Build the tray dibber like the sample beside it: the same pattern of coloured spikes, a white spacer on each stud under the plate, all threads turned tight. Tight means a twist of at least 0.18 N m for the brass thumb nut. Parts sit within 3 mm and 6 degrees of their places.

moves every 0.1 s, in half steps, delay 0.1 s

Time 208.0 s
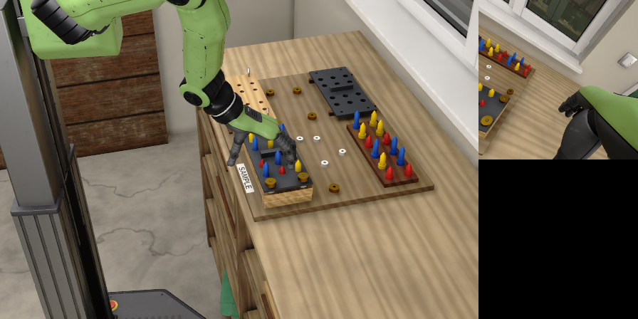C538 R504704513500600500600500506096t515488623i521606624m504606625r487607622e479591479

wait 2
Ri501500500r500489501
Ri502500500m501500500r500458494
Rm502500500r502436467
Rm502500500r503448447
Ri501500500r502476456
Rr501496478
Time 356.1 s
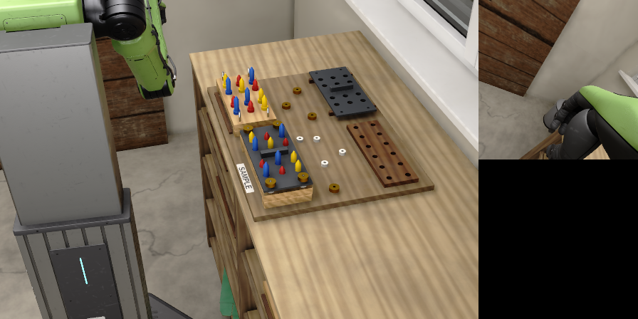C538 R424730723500600500509500600023t515528625i524565625m507566626r490540566e436725638

B564500500
B568500500
B569500501
B571500501
B571500500
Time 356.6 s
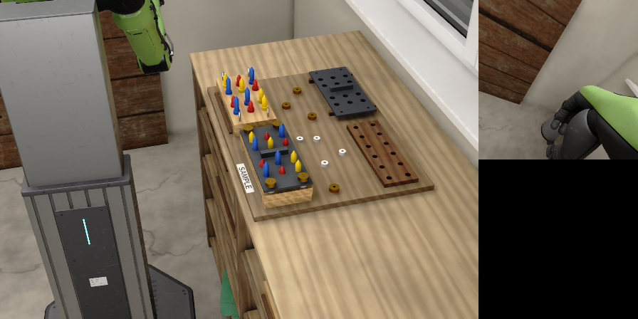C538 R419730756500600500509500600023t515528625i524565625m507566626r490540566e431725674

B571500500
B569500500
B566500500
B562500500
B557500501
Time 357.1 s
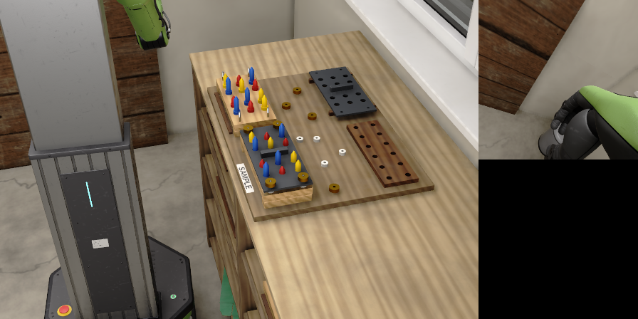C538 R414730792500600500509500600023t515528625i524565625m507566626r490540566e426725710

B552500501
B546500500
B539500500
B531500500
B523500500
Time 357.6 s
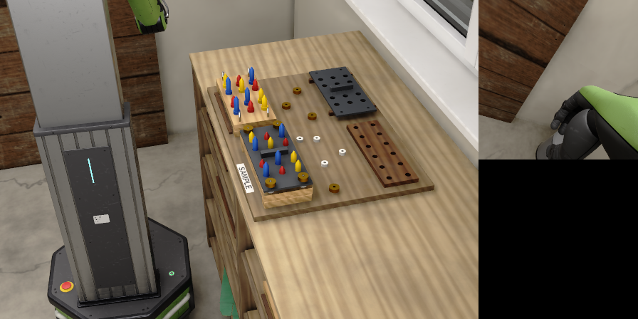C538 R411730816500600500509500600023t515528625i524565625m507566626r490540566e422725733

B514500500
B506500500
hold
hold
B500500499
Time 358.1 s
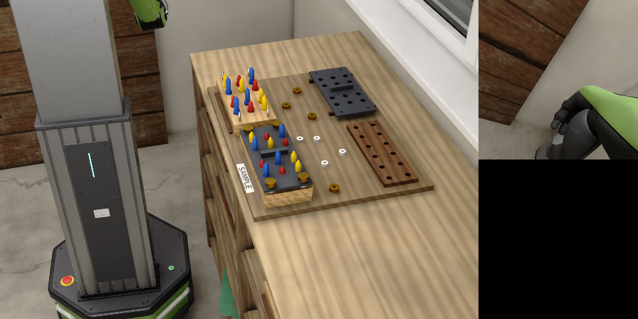C538 R411730818500600500509500600023t515528625i524565625m507566626r490540566e422725737

B501500494
B501500486
B500500476
R501498498500500500500 B499500468
R503498497 B500500461
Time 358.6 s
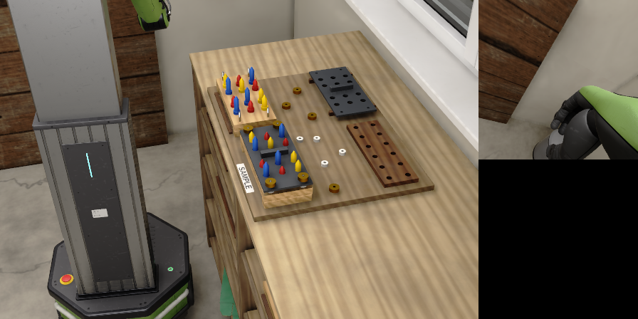C538 R422730816500600500517500599023t515528625i524565625m507566626r490540566e426725734

B500500455
B500500449
B500500442
B500500436
R501500498 B500500431
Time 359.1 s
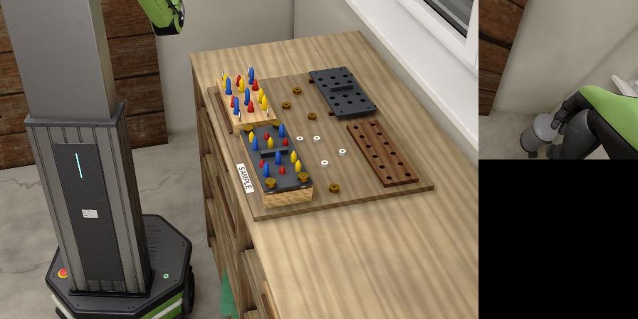C538 R449730805500600500535500594023t515528625i524565625m507566626r490540566e438725723

B500500427
B500500424
B500500420
B500500418
B500500416
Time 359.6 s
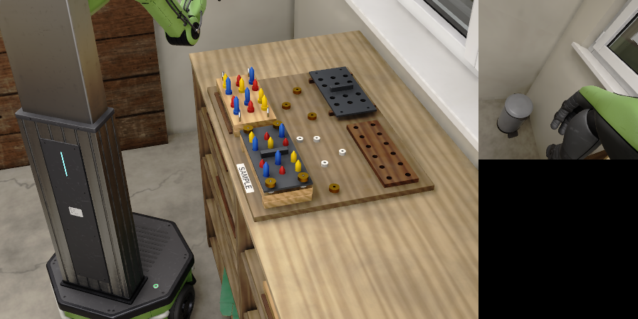C538 R489730775500600500563500578023t515528625i524565625m507566626r490540566e452725703

B500500416
B500500415
B500500417
B500500419
B500500421
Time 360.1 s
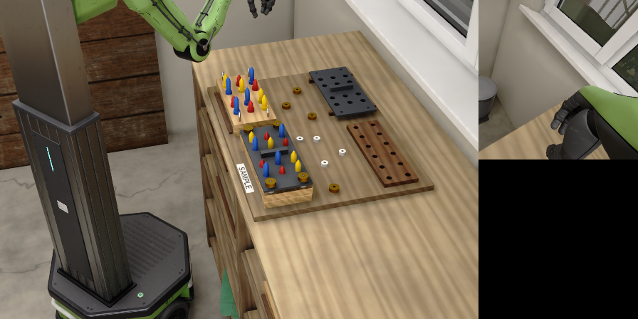C538 R516730735500600500583500555023t515528625i524565625m507566626r490540566e459725678

B500500424
B500500428
B500500433
B500500438
B500500444
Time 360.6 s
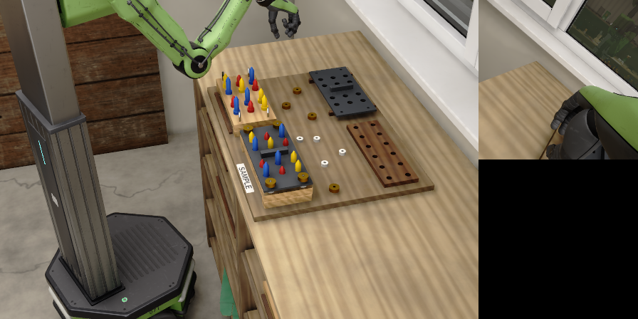C538 R529730698500600500595500532023t515528625i524565625m507566626r490540566e459725656

B500500450
B500500457
R501500502 B500500464
B500500472
B500500480
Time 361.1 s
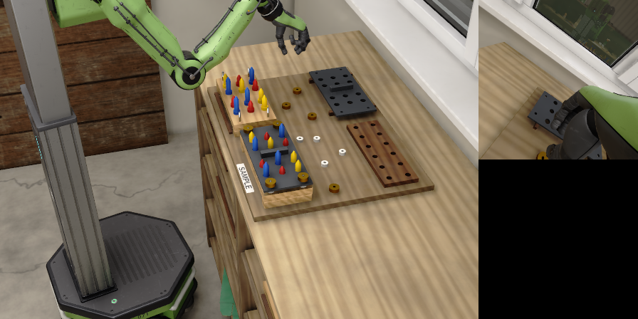C538 R531730678500600500598500519023t515528625i524565625m507566626r490540566e456725644

B500500488
R501500502
hold
hold
hold
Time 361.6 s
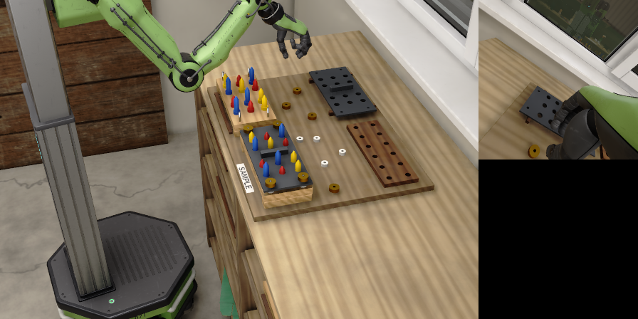C538 R531730675500600500598500517023t515528625i524565625m507566626r490540566e455725642

hold
R500498500
R500488500e500488500
R500472500e500472500
R500460500e500460500
R498460501e498458501
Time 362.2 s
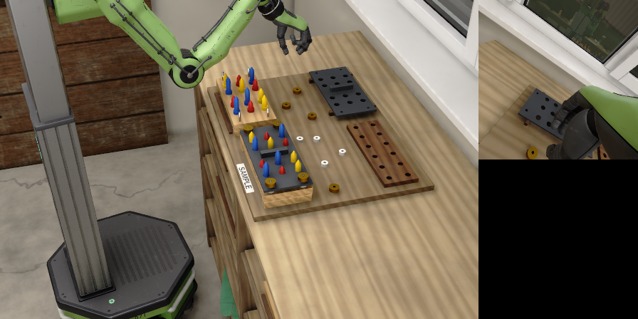C538 R532724675500600500598500517023t515528625i524565625m507566626r490540566e456720643

R498468501e498466499
R500484500e498482501
hold
hold
hold
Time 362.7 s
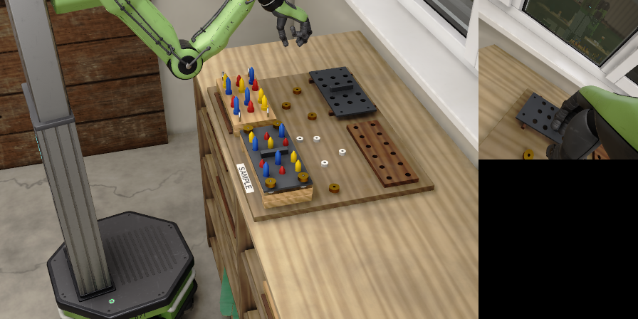C538 R532720675500600500598500517023t515528625i524565625m507566626r490540566e455715642

hold
R500508481500508500500t500498500i500502500m500502500
R500518460500516500500
R500528439500524500500i500502500
R502532426500530500500
R502534420500532500500
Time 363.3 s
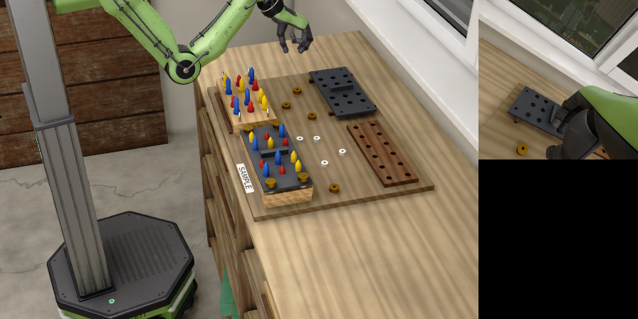C538 R532725665500600500600500504027t515526625i524567625m507568626r490540566e453717632

R502534418500534500500
R502534420500534500500
R502534420500534500500
R502534420500532500500
R501534420500532500500
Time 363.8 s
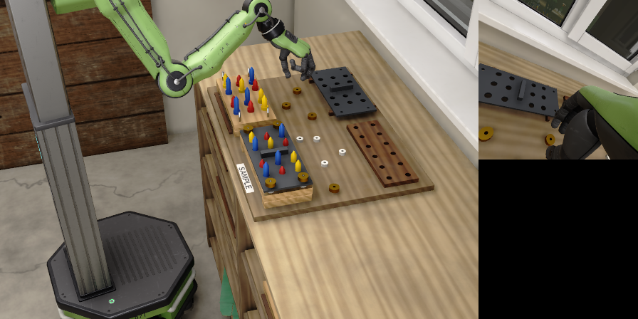C538 R532735642500600501595500470027t515526625i524568625m507568626r490540566e449717616

R501532422500532500500
R502530424500534500500
R502530426500534500500
R502530426498532501500
R501532429498532501500
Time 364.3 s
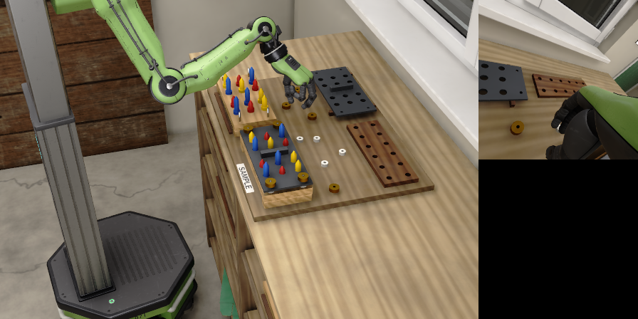C538 R533743623500600501583500445027t515526625i524568625m507568626r490540566e447713604

R500534433500530500500
R500536454
R499538475
R497524490500498500500
hold
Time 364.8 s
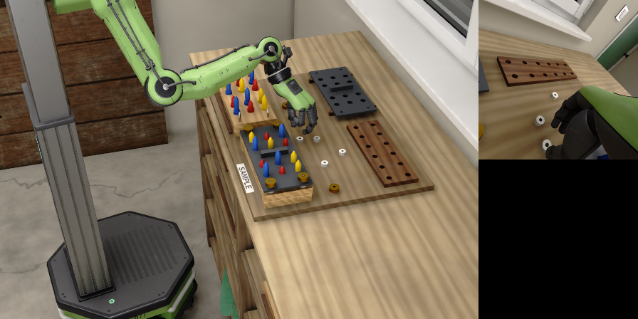C538 R533753611500600500574500432027t515526625i524568625m507568626r490540566e445713600

hold
hold
R500508500500498500500
R500516500500494500500
R500526500500492500500
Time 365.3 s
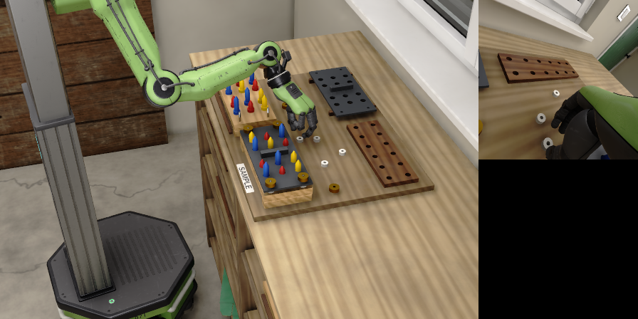C538 R533755611500600500576500435027t515526625i524568625m507568626r490540566e445713600

R500528500500492500500
R500526500500492500500
R500520500500494500500
R500512500
hold
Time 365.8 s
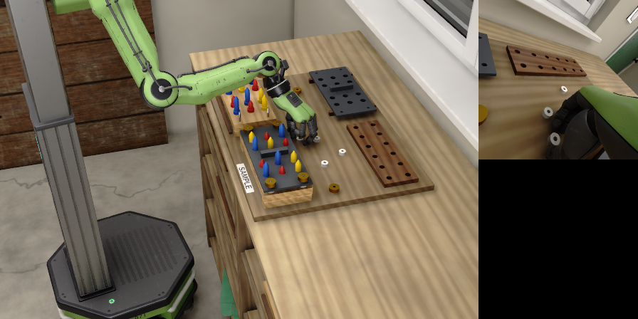C538 R533760611500600500579500438027t514526624i524568625m507568626r490540566e443714601

Rt501500500
hold
Rt502499500m499500500
R499504498
R499502498
R499500498t503499500
Rm500501499
hold
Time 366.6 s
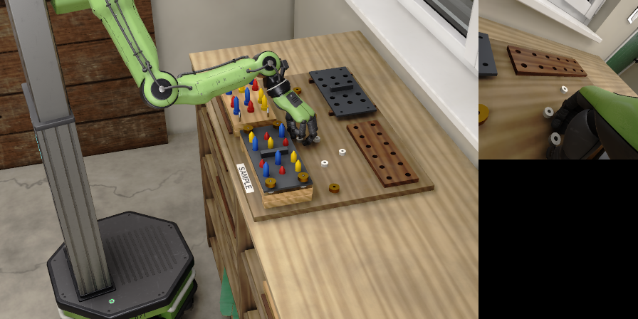C538 R533760611500600500579500438027t516525624i524568625m506568625r490540566e443714601

Rm501500500
Rt500503500i500496500m501497500
Rt499504500i500495500m500496501
Rm500496500
Rt499504500i500495500m500496500
Rt499504500i500495500m500495500
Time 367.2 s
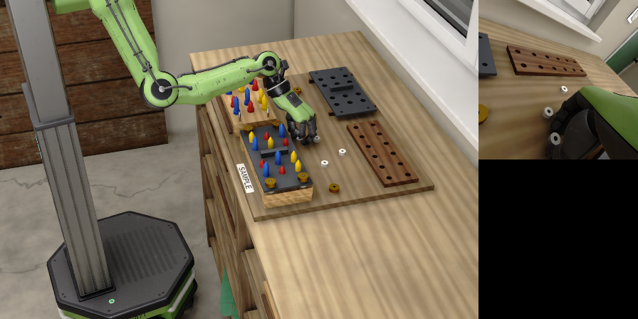C538 R533760611500600500579500438020t516529624i524563625m506564625r490540566e443714601

Ri500495500m500495500
Rt500504500i500495500m500495500
Rt500505500i500495500m500495500
Rt500499500i500500499m500495500
Rt500504499i499498499m500499499
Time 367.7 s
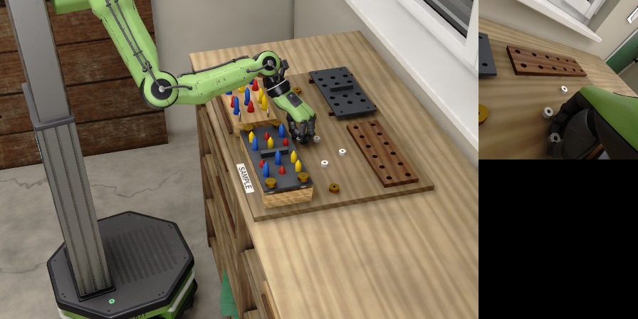C538 R533760611500600500579500438011t515531625i524557626m506558626r490540566e443714601

R500498500t500507498i499497499m500498498r500500497
R500482500500506500500m500499499
R496464501500512500500r500500497
R483444512500512500500t500505499r500500497
R466434525m500497499
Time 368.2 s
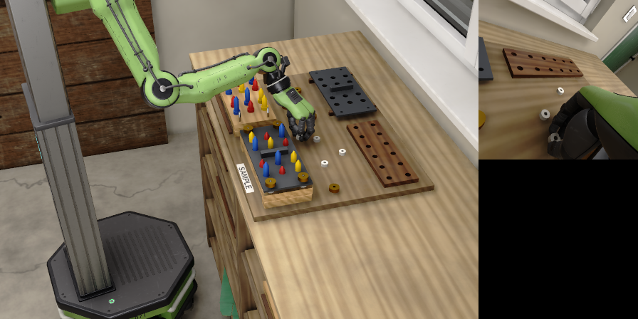C538 R532753612500600500575500433011t515532624i524557626m507558626r490540562e444713600

R447432539500500500500t501506499i499496499r500501498
R434436550500492500500t501506498m500497498r500501498
R429444553500486500500
R434456550501482502500
R454490535501480502500
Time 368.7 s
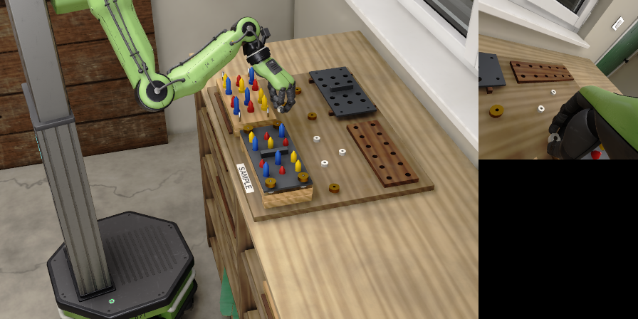C538 R517738623501600500579499438010t515532624i524557626m507558625r490541560e438715598

R477524520501482502500
R492526509501488502500
R499512504
hold
hold
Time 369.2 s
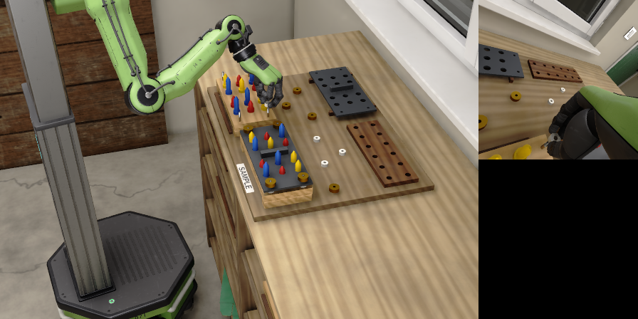C538 R512740626500600500585500447010t515532624i524557626m507558625r490541559e434716598

hold
hold
hold
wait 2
R499504502500498500500
R499510502500496500500
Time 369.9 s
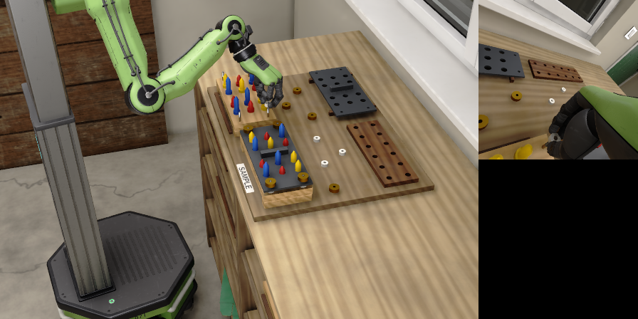C538 R512741627500600500585500448010t515532624i524557626m507558625r490541559e434716598

R501512502500496500500
R500510500500496500500
R500506500t499506499m499498500
hold
hold
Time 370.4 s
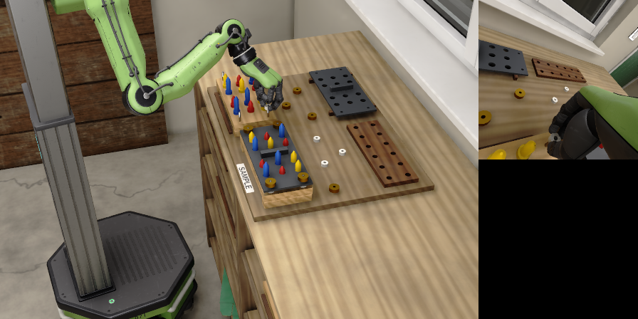C538 R512743627500600500586500450010t515532624i524557626m506558625r490541559e433716598

hold
R500512500500496500500
R500526500500494500500
R498532501500492500500
R498528501500492500500
